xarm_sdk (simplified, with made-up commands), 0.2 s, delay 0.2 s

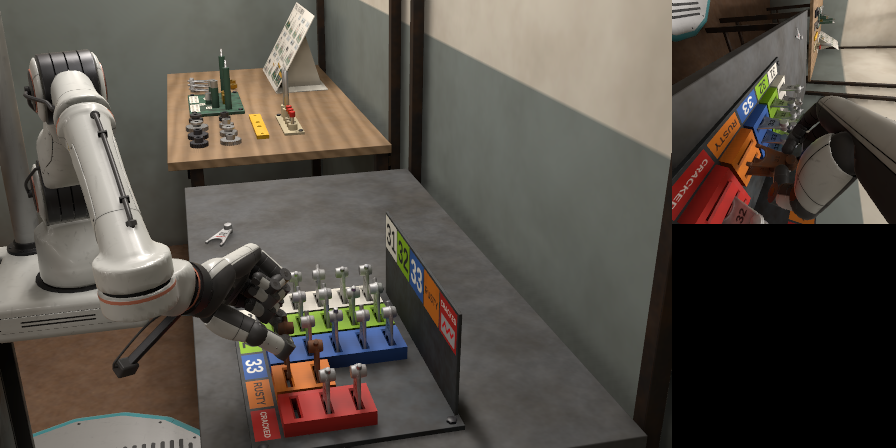R 406 -498 95, 78 -1 -63, 2 100 2, 9, tips 24 44 154, 25 84 156, 9 64 89, -15 61 80, -31 59 72. Base. Camera 290 -1461 665, 17 91 -38, 98 -20 -2
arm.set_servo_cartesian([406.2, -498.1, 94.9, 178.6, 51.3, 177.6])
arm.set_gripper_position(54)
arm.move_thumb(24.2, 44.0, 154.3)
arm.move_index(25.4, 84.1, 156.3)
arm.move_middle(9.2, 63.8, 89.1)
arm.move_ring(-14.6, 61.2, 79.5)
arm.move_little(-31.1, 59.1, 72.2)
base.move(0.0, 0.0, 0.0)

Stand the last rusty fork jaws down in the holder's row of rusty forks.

arm.set_servo_cartesian([407.6, -496.7, 91.9, 178.6, 50.7, 177.9])
arm.set_gripper_position(0)
arm.move_thumb(25.4, 54.9, 150.0)
arm.move_index(27.4, 74.2, 151.5)
arm.move_middle(9.2, 63.5, 88.9)
arm.move_ring(-14.5, 61.0, 79.4)
arm.move_little(-30.3, 58.7, 72.6)
base.move(0.0, -0.1, 0.0)
